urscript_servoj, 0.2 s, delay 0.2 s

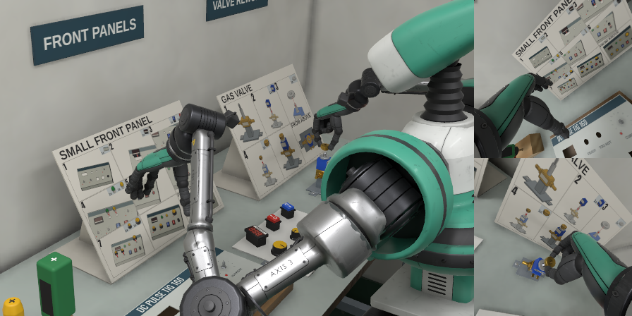R joints 105 91 -102 117 -111 55 -146, 481 -383 135, -1 1 -100, 100 -2 -1, 10, tips 15 29 124, 15 63 125, 7 45 62, -10 43 56, -22 41 51. L joints 39 51 -12 129 48 -101 37, 469 249 210, 0 0 -100, -100 0 0, 96, tips 15 12 123, 21 -106 124, 4 -106 125, -13 -107 122, -28 -104 102. Torso joints 236. Base. Camera -283 1006 779, 56 -72 -41, -78 -62 4
servoj([1.8399, 1.5967, -1.7737, 2.0490, -1.9380, 0.9562, -2.5516]) # right
rq_move(228) # right
set_thumb([0.015, 0.029, 0.124]) # right
set_index([0.015, 0.063, 0.125]) # right
set_middle([0.007, 0.045, 0.062]) # right
set_ring([-0.010, 0.043, 0.056]) # right
set_little([-0.022, 0.041, 0.051]) # right
servoj([0.6796, 0.8844, -0.2178, 2.2477, 0.8384, -1.7618, 0.6459]) # left
rq_move(0) # left
set_thumb([0.015, 0.012, 0.123]) # left
set_index([0.021, -0.106, 0.124]) # left
set_middle([0.004, -0.106, 0.125]) # left
set_ring([-0.013, -0.107, 0.122]) # left
set_little([-0.028, -0.104, 0.102]) # left
set_torso([0.236])
set_base([0.000, 0.000, 0.0000])

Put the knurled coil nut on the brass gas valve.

servoj([1.8034, 1.5727, -1.7902, 2.0638, -2.0538, 0.9665, -2.3788]) # right
rq_move(255) # right
set_thumb([0.016, 0.046, 0.118]) # right
set_index([0.018, 0.046, 0.119]) # right
set_little([-0.021, 0.041, 0.052]) # right
servoj([0.6809, 0.8835, -0.2195, 2.2452, 0.8376, -1.7612, 0.6449]) # left
set_base([0.000, 0.000, 0.0003])
